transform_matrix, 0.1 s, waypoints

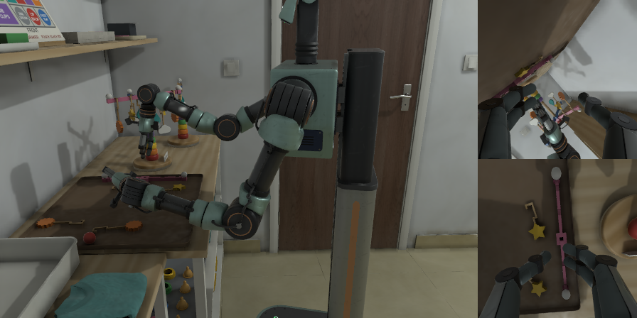R 670 -119 946, 17 4 -99, 20 -98 -1, 18, tips 0 -18 146, 12 16 146, -12 17 147. L 660 89 929, 68 -72 -14, 59 43 69, 64, tips 0 41 145, 12 -40 146, -12 -40 147. Base. Camera -26 1125 1390, 23 -92 -33, -97 -24 -2
right matrix: 0.966 0.196 0.167 0.670 0.191 -0.980 0.045 -0.119 0.172 -0.011 -0.985 0.946; gripper: 0.018; thumb: 0.000 -0.018 0.146; index: 0.012 0.016 0.146; middle: -0.012 0.017 0.147
left matrix: 0.432 0.589 0.683 0.660 0.550 0.428 -0.717 0.089 -0.715 0.685 -0.139 0.929; gripper: 0.064; thumb: 0.000 0.041 0.145; index: 0.012 -0.040 0.146; middle: -0.012 -0.040 0.147
base: 0.000 0.000 0.000

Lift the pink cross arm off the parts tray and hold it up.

right matrix: 0.974 0.224 0.040 0.652 0.223 -0.975 0.013 -0.131 0.042 -0.004 -0.999 0.902; gripper: 0.017; index: 0.012 0.017 0.146
left matrix: 0.431 0.594 0.679 0.660 0.547 0.427 -0.720 0.089 -0.718 0.682 -0.141 0.929; gripper: 0.065; index: 0.012 -0.041 0.146; middle: -0.012 -0.041 0.147
base: 0.001 -0.001 0.000
